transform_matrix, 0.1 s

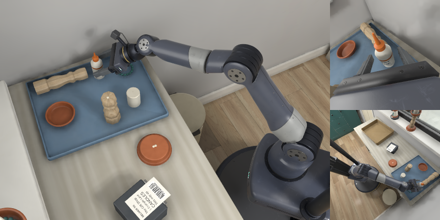R 830 -25 66, 81 28 -52, 32 -95 -1, 72. Base. Camera 336 654 1080, 17 -49 -85, -94 -35 2
matrix: 0.497 0.319 0.807 0.830 0.161 -0.948 0.276 -0.025 0.853 -0.007 -0.522 0.066; gripper: 0.072
base: 0.000 0.000 0.000

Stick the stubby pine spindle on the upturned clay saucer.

matrix: 0.496 0.324 0.806 0.798 0.164 -0.946 0.279 -0.033 0.853 -0.007 -0.522 0.090
